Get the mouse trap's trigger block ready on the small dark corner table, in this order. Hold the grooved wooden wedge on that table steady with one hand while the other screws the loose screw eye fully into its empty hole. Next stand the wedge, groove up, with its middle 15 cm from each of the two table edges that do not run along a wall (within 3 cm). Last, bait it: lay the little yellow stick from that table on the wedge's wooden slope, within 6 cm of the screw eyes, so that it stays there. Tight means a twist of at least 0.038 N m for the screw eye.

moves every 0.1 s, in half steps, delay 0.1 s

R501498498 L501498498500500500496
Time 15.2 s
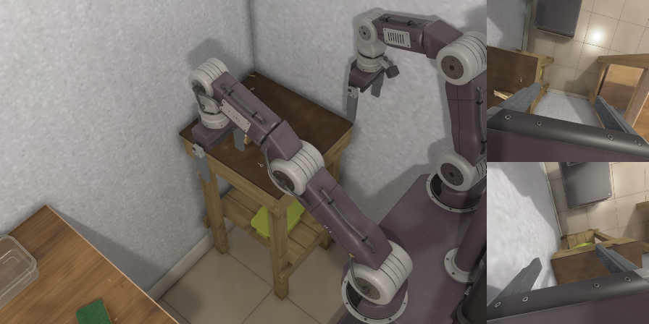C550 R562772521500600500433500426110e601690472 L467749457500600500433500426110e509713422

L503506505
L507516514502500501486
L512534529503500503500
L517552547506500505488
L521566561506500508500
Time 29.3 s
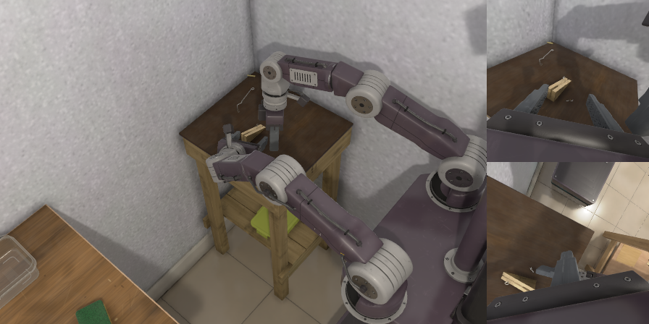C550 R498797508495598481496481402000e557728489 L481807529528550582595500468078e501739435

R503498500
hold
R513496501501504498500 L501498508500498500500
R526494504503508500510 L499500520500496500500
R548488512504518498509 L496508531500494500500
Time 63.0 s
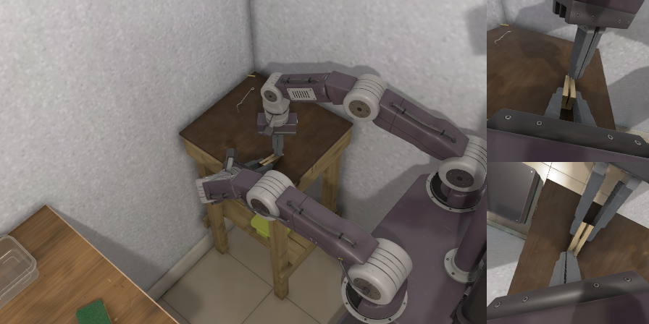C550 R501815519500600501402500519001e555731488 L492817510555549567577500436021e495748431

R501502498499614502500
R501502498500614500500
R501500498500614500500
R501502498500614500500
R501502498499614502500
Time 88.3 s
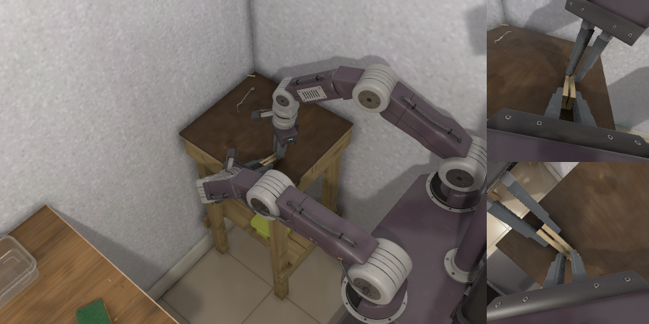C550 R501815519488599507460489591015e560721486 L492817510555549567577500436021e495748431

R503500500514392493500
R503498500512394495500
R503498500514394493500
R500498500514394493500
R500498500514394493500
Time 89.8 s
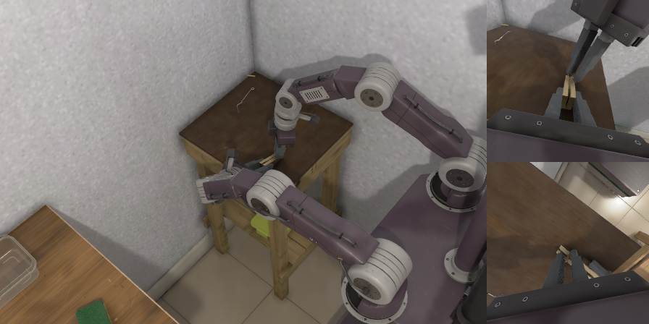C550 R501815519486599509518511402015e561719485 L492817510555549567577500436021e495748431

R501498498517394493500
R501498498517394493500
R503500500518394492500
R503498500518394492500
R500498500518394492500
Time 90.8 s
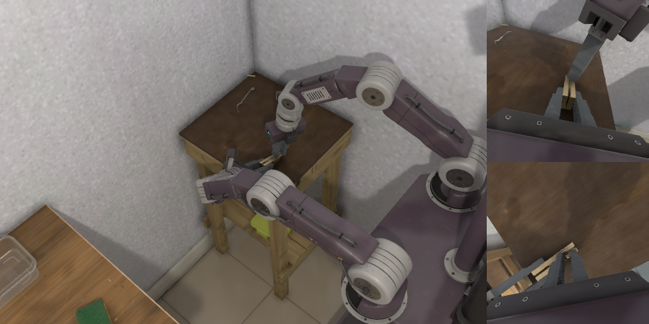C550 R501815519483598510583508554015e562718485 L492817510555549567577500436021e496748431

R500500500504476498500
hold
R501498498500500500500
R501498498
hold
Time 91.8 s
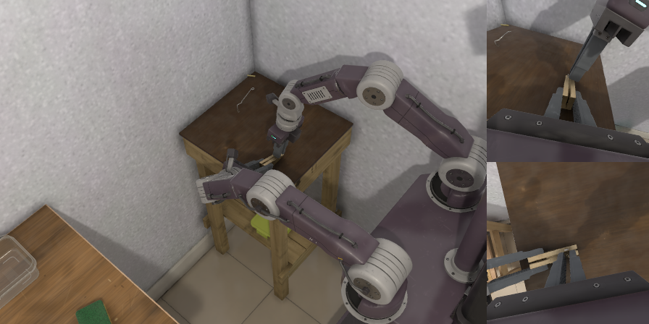C550 R501815519483598510565504576001e562718485 L492817510555549567577500436021e496748431

hold
hold
R500500500497522503500
R500500500489564506500
R500500500484594510500
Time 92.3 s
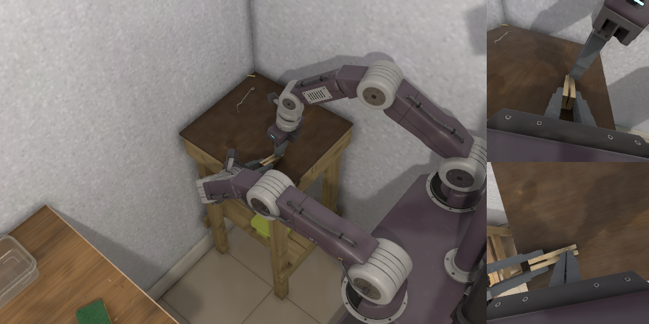C550 R501815519483598511574506568001e562717485 L492817510555550567577500437021e495748431

R501500498482604511500
R501500498482604511500
R501500498481606513500
R501500498481606513500
R501500498479606511500
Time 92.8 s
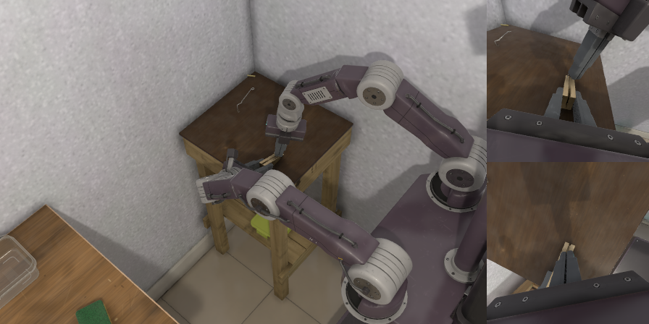C550 R501815519483598511593520470001e562717485 L492817510555550567577500436021e495748431

R501500498481604510500
R500500500481606510500
R500500500482606511500
R500500500481606513500
R500500500481606513500
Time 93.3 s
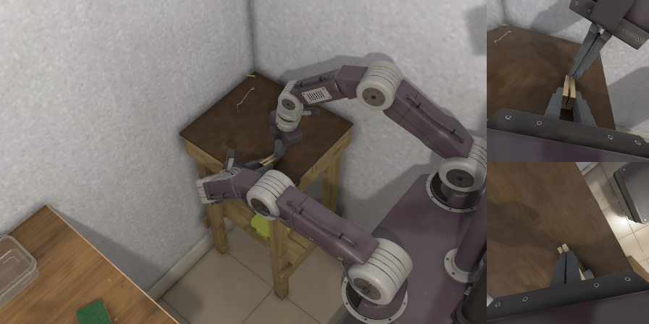C550 R501815519484598511536516408001e562718485 L492817510555550567577500437021e495748431

R500500500481606513500
R501500498482604511500
R501500498482604511500
R500500500481606513500
R500500500481606513500
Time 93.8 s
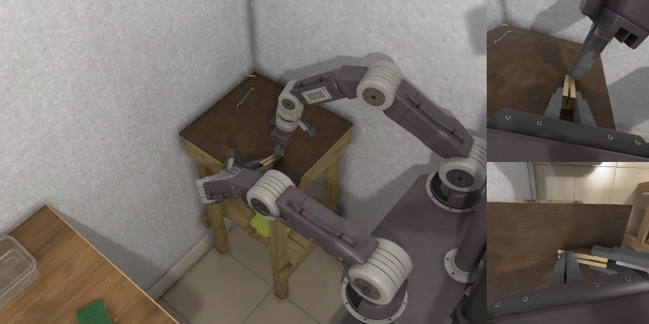C550 R501815519483598511445500416001e562718485 L492817510555549567577500436021e496748431

R501500498479606511500
R501500498481606510500
R501500498482606511500
R501500498482604511500
R501500498481604513500
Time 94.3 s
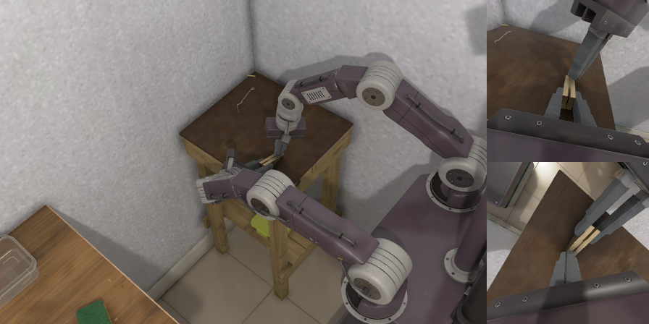C550 R501815519483598510401484498001e562718485 L492817510555549567577500436021e495748431

R500500500481606513500
R500500500481606513500
R500500500481606510500
R501500498481606510500
R501500498482604511500
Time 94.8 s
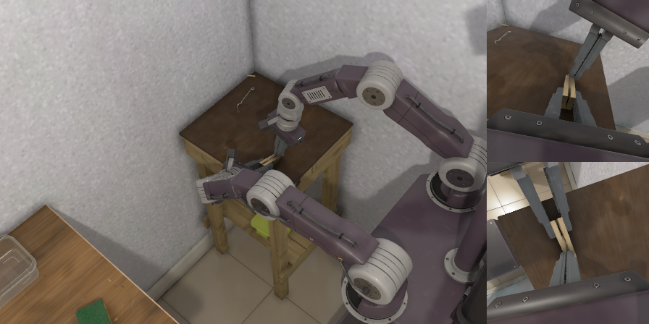C550 R501815519484598510452483586001e562718485 L492817510555549567577500437021e495748431

R500500500481604513500
R500500500481606513500
R500500500486584509514
R500500500493542505500
hold
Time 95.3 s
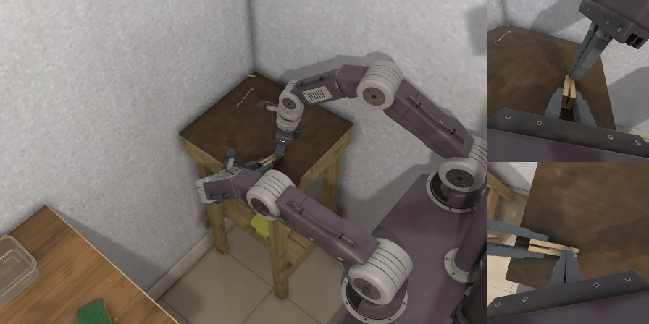C550 R501815519483598510525495597015e562718485 L492817510555549567577500437021e496748431

hold
R501498498
hold
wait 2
R501500498508458497500
R501500498517416493500
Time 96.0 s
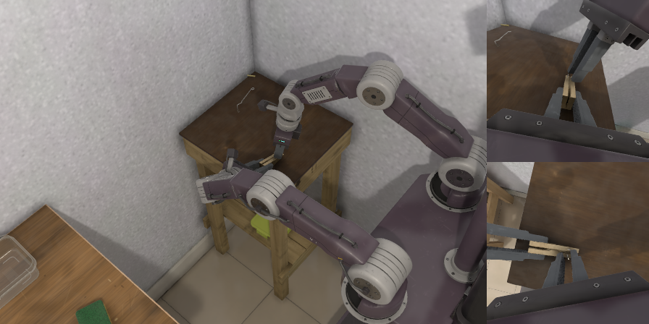C550 R501815519482598510515493599015e562718485 L492817510555549567577500437021e495748431

R501498498519396490500
R503498500519396490500
R503500500521394489500
R503500500521394489500
R500498500521394489500
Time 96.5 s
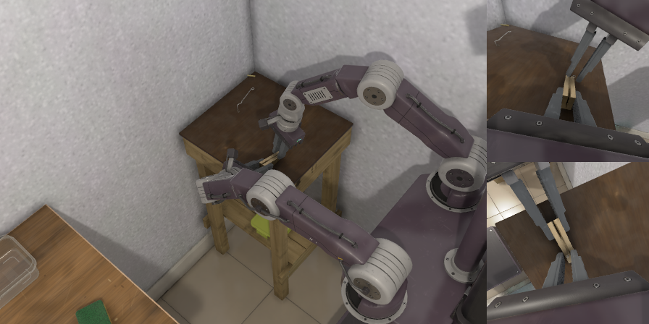C550 R501816519482598511435480574015e562717485 L492817510555549567577500437021e495748431

R500498500519396490500
R503498500521396492500
R503500500522394490500
R500498500522394490500
R500498500522396487500
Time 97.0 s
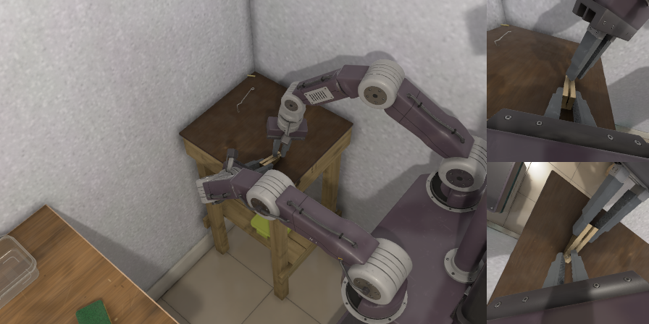C550 R501816519481597511403482486015e563717484 L492817510555549567577500437021e496748431

R503498500522396487500
R501500498522394487500
R501500498522394490500
R503498500522396490500
R503498500523396489500
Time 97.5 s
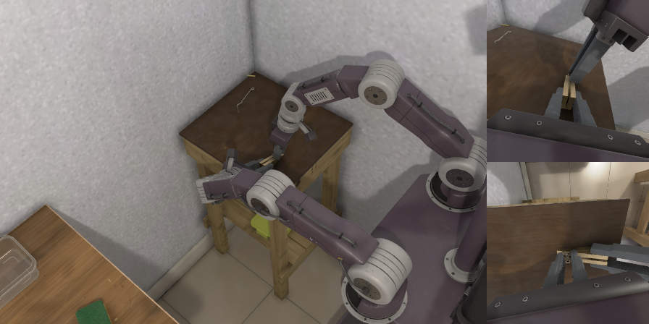C550 R501816519480597512463504407015e563716484 L492817510555549567577500436021e496748431

R500498500525396487500
R500500500525396487500
R501498498523396489500
R503498500523396489500
R503498500525396487500
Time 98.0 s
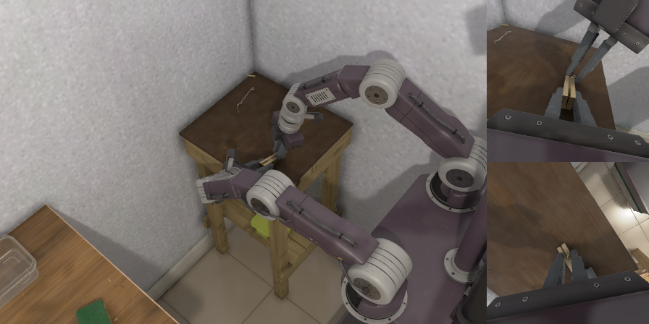C550 R501815519478597513554523419015e563715484 L492817510555549567577500436021e496748431

R500500500525396487500
R500500500525396487500
R502500501525396487500
R503498500525396487500
R501498498525396487500
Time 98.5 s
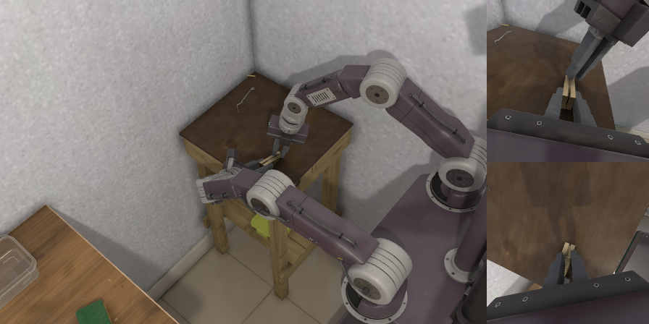C550 R501816519478596514597524492015e563715484 L492817510555549567577500436021e496748431

R501498498525396487500
R501498498525396487500
R501498498523402489500
R500498500517438493500
R502498501507476498500
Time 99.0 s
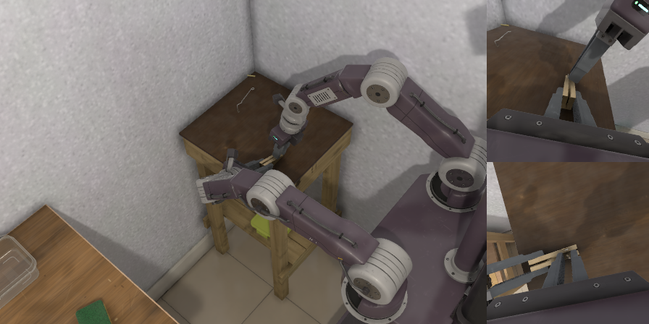C550 R501816519476596514565505576015e564715484 L492817510555550567577500436021e496748431

hold
hold
hold
R501500498500500500485
hold
hold
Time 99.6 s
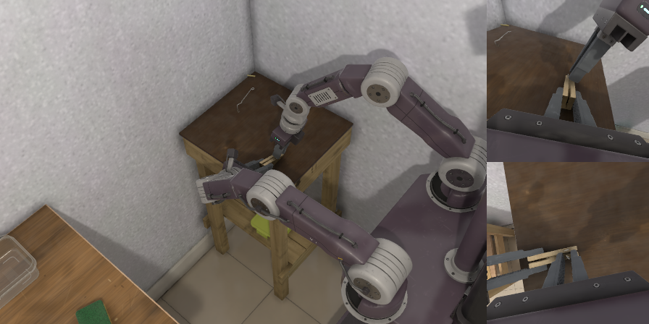C550 R501816519476596514563505577006e564715484 L492817510555549567577500436021e496748431

hold
R501498498495522503500
R501498498485562508500
R501498498478592513500
R501498498474602515500
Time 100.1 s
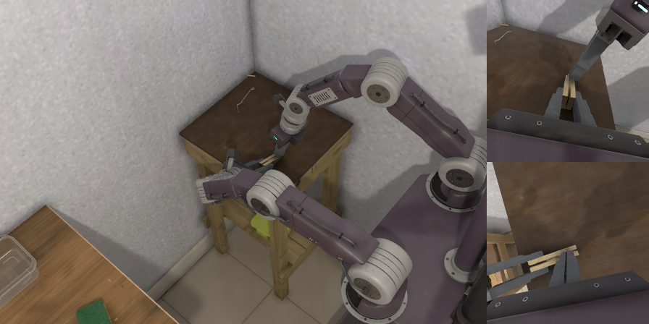C550 R501816519476596514577510563001e564715484 L492817510555550567577500436021e495748431

R500498497473604516500
R498498499473606516500
R498498499476604516500
R500498500476604516500
R500498500474604517500
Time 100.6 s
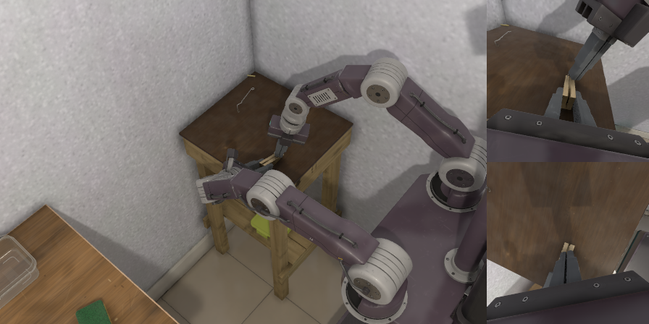C550 R501816519477596515593526473001e564715484 L492817510555549567577500436021e495748431

R500498500474604517500
R500498500476604516500
R500498500474604515500
R500500500473604516500
R500500500474604517500
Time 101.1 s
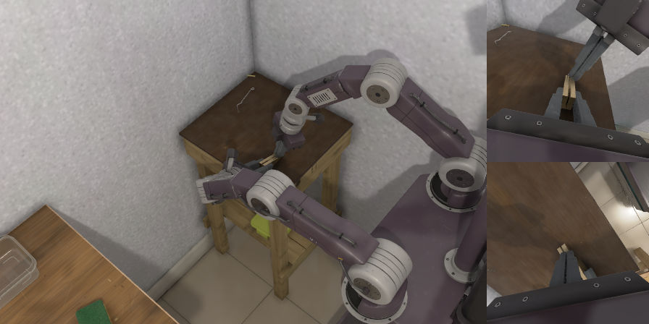C550 R501816519477596514518518403001e564715484 L492817510555550567577500437021e495748431

R500500500476604516500
R500500500476604516500
R500500500476604516500
R501500498474604515500
R501500498474604515500
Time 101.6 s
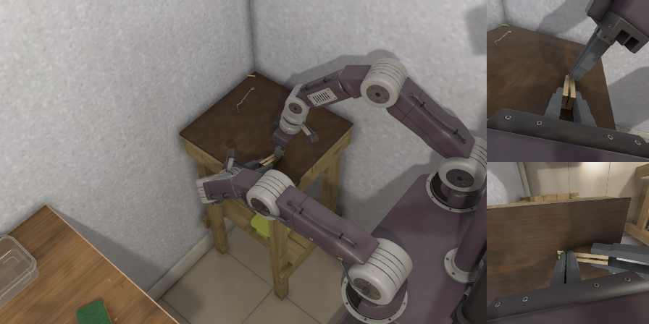C550 R501816519477596514438497422001e564715484 L492817510555549567577500437021e495748431

R501500498476604516500
R501500498476604516500
R501500498473604516500
R501500498473604516500
R501500498476602516500
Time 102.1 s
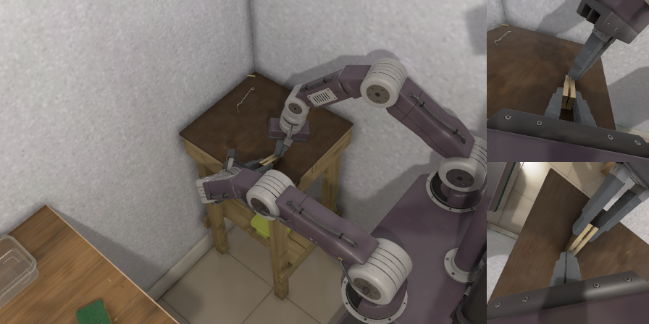C550 R501816519477596514403476506001e564715484 L492817510555550567577500436021e495748431

R498500499476602516500
R500500500473604516500
R500500500473604516500
R500500500476604516500
R500500500476604516500
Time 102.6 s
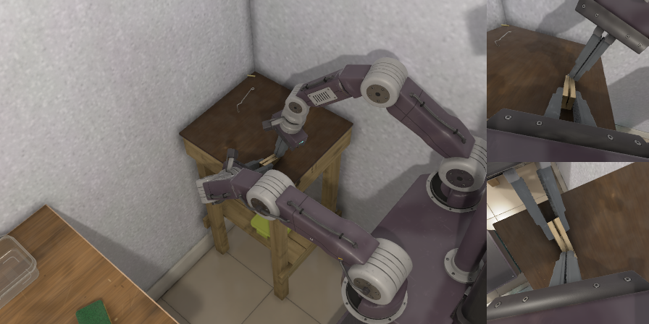C550 R501816519477596513453477585001e564715484 L492817510555549567577500437021e495748431

R500500500476604516500
R500500500481582513514
R500500500489542506500
hold
hold
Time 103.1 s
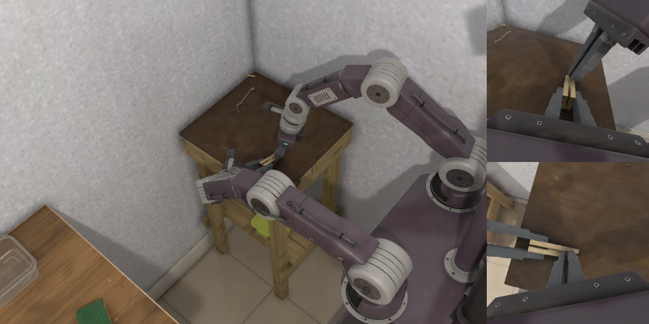C550 R501816519476596514526493596015e564715484 L492817510555549567577500437021e495748431

hold
hold
R501498498512458495500
R501498498521418489500
R503498500526398485500
R503500500526398485500
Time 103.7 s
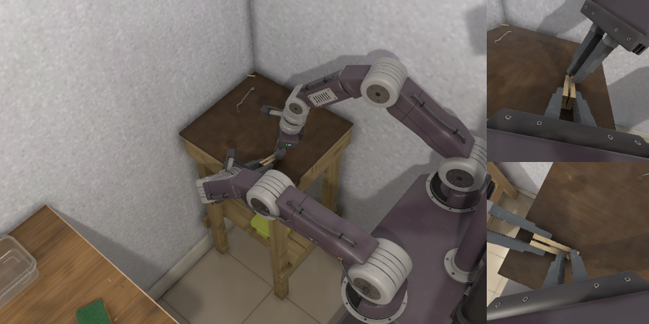C550 R501816519476596514498485599015e564715484 L492817510555549567577500437021e496748431

R503498500526398485500
R501498498524396484500
R501498498524396484500
R501500498526398485500
R503498500525398487500
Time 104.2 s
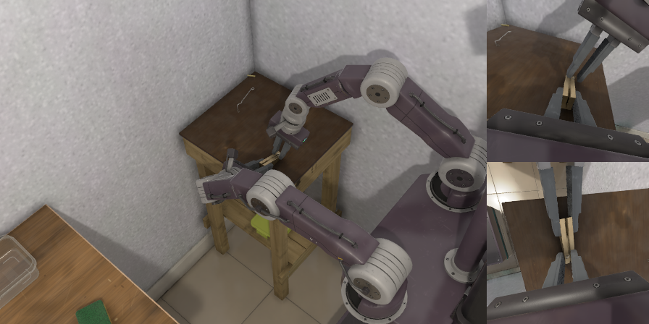C550 R501816519477596514419473551015e564715484 L492817510555550567577500437021e496748431

R502498501524396484500
R502498501524396484500
R501500498526398485500
R501498498526398485500
R501498498523404486500
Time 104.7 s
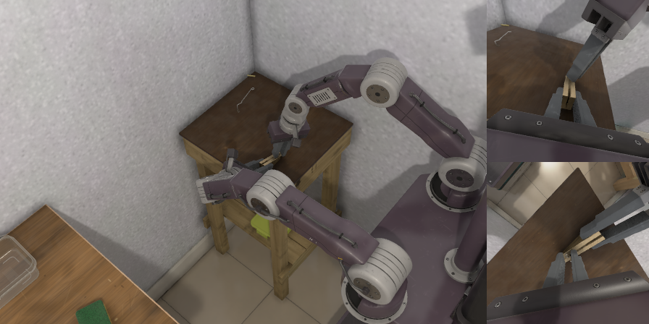C550 R501816519477596514410484460015e564715484 L492817510555549567577500437021e496748431

R501498498515438492500
R503500500505476497500
hold
hold
R500498500
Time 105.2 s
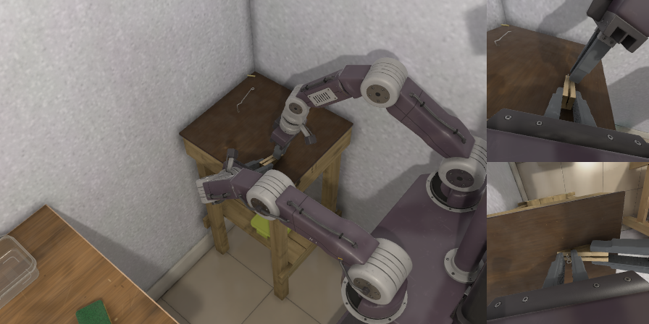C550 R501816519477596514437496422015e564715484 L492817510555549567577500437021e496748431

hold
hold
R501498498500500500485
hold
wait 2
R500498500496520505500
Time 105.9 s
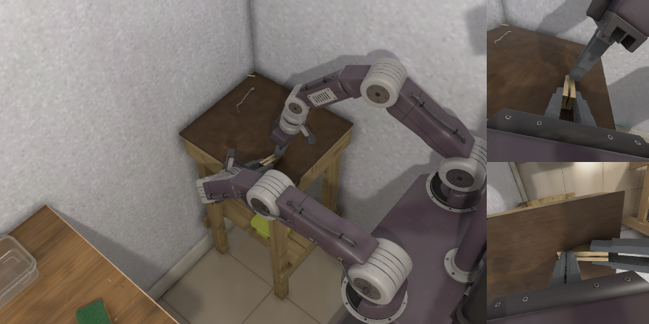C550 R501816519477596514437496423001e564715484 L492817510555549567577500437021e496748431

R500498500488554508500
R501498498481578513500
R501498498478586513500
R501498498478588513500
R501498498478590513500
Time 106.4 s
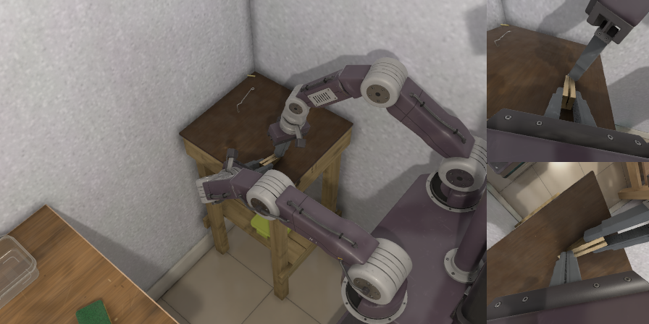C550 R501816519477596514409484462001e564715484 L492817510555549567577500436021e495748431

R501498498481576513500
R501498498486554509500
R500500500489536506500
R500500500492530506500
R501500498493528505500
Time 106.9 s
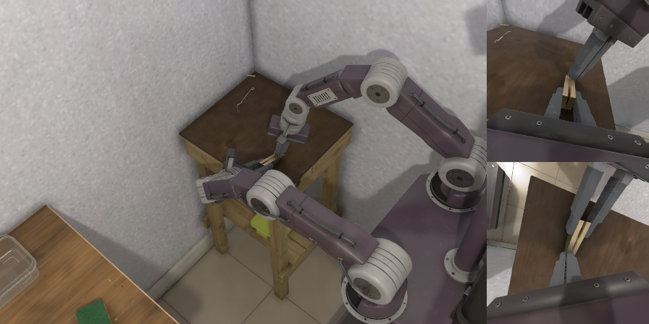C550 R501816519477596514406474521001e564715484 L492817510555550567577500436021e495748431

R501500498493528505500
R500500500493530505500
R500500500492532506500
R500500500490532505500
R500500500490532505500
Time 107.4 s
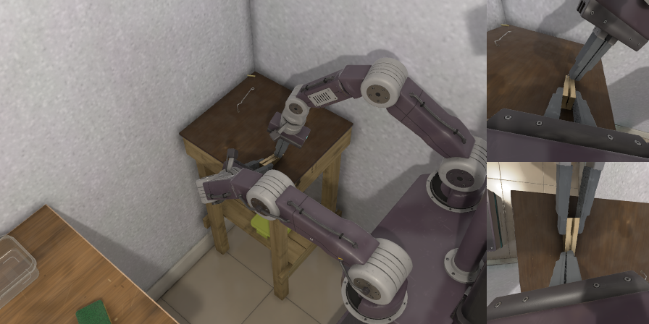C550 R501816519477596514418473550001e564715484 L492817510555550567577500437021e496748431

R500500500493528505500
R501500498496518505500
R500500500497512503500
R500500500497510503500
R502500501497510503500
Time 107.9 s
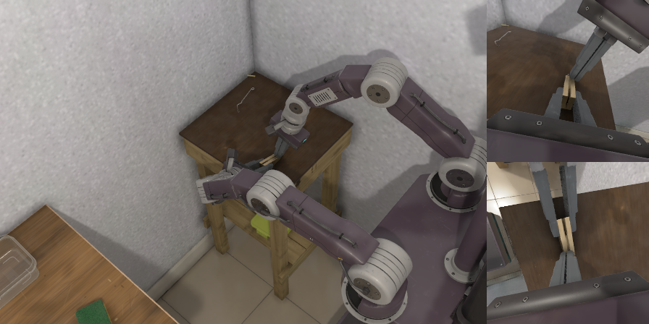C550 R501816519477596514429473565001e564715484 L492817510555550567577500437021e496748431

R502500501499510502500
R502500501496516502500
R501500498495524503500
R501500498495524503500
hold
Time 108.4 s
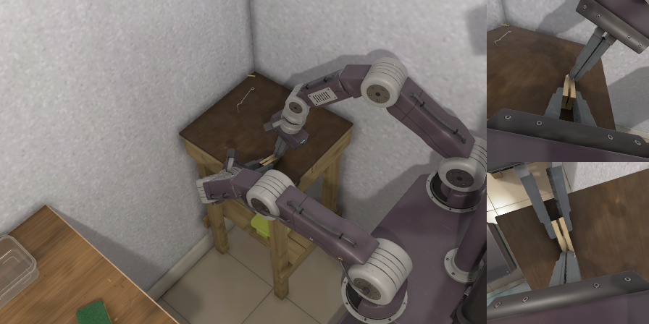C550 R501816519476596514439475575001e564715484 L492817510555549567577500437021e496748431

hold
hold
R502500501
R502500501499502502500
R502500501497512503500
R501500498496522505500
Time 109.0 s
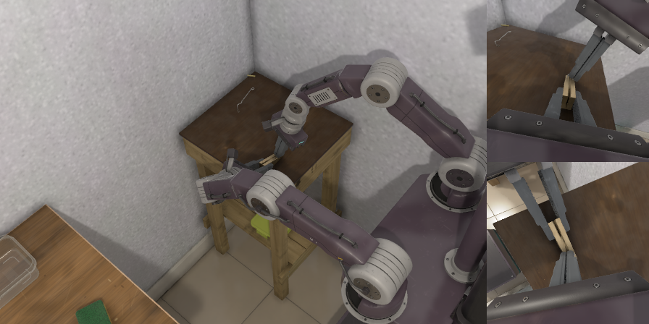C550 R501816519476596513445475580001e564715484 L492817510555550567577500437021e496748431

R501500498495528503500
R501500498492530503500
R500500500493530505500
R500500500493530505500
R501500498493528505500
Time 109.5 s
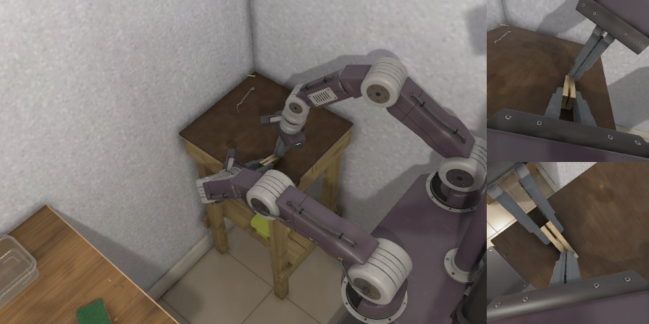C550 R501816519476596514465478591001e564715484 L492817510555549567577500436021e495748431

R501500498493528505500
R502500501493528505500
R500500500493530505500
R501500498493530505500
R501500498493528505500
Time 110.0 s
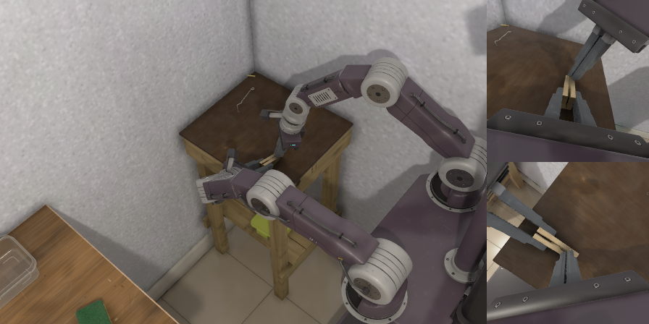C550 R501816519476596514491483598001e564715484 L492817510555549567577500437021e496748431

R501500498493528505500
R501500498492530506500
R501500498492530503500
R502500501492526503500
R500500500496516502500
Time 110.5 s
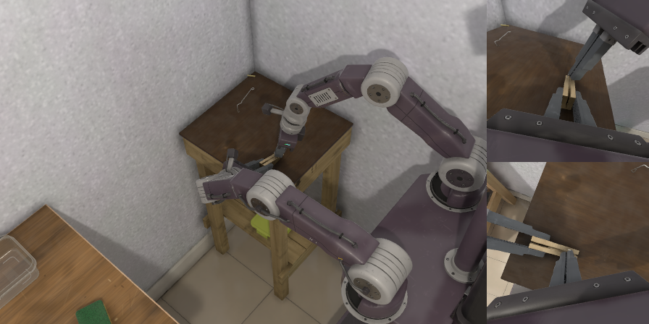C550 R501816519477596514520491597001e564715484 L492817510555549567577500436021e496748431

hold
R501500498
hold
hold
R501500498499500502514
hold
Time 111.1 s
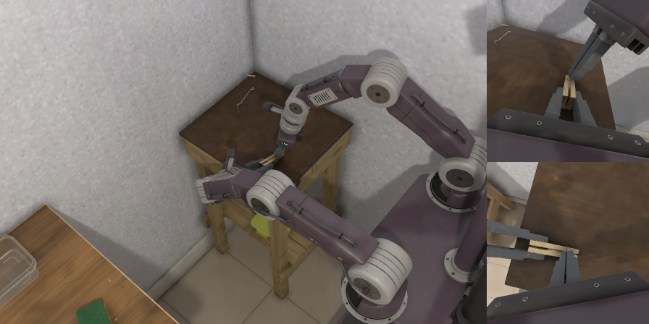C550 R501816519477596514525492596001e564715484 L492817510555549567577500436021e495748431

hold
R502500501
R502498501507478498500
R500498500516438490500
R501498498523408486500
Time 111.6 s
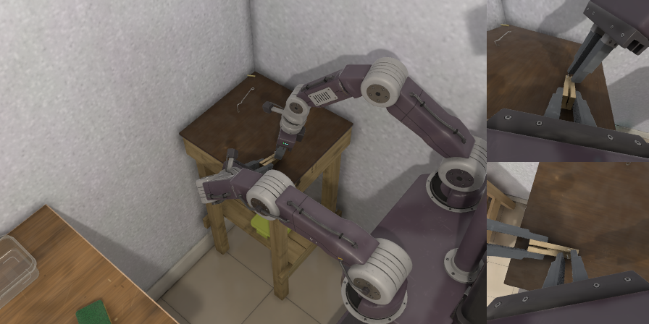C550 R501816519476596514520491598015e564715484 L492817510555550567577500436021e496748431

R501500498526398485500
R503500500525398487500
R501498498526398485500
R502498501526398485500
R500498500524396484500
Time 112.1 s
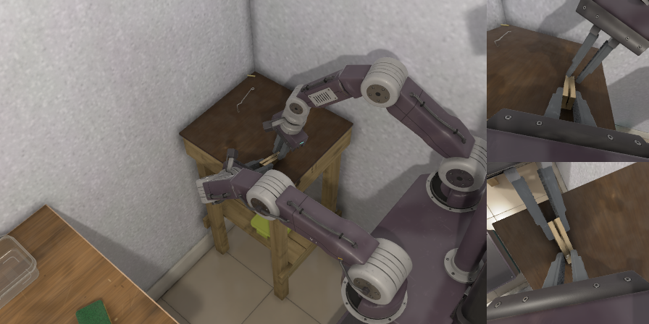C550 R501816519476596514437474573015e564715484 L492817510555549567577500437021e495748431

R503500500524396484500
R501500498526396485500
R500498500526398485500
R500500500526398485500
R503500500524398484500
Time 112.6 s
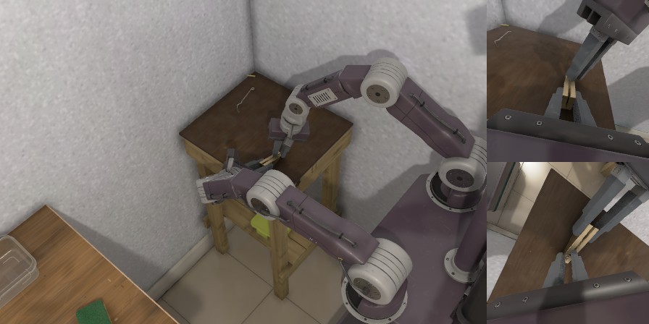C550 R501816519477596514405480477015e564715484 L492817510555549567577500437021e496748431

R503500500524396484500
R501498498521418489500
R500498500510458495500
hold
hold
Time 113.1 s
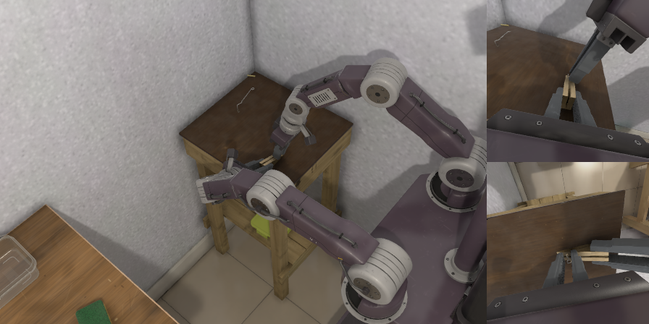C550 R501816519476596514438496422015e564715484 L492817510555550567577500436021e496748431

hold
hold
R501498498500500500485
hold
hold
hold
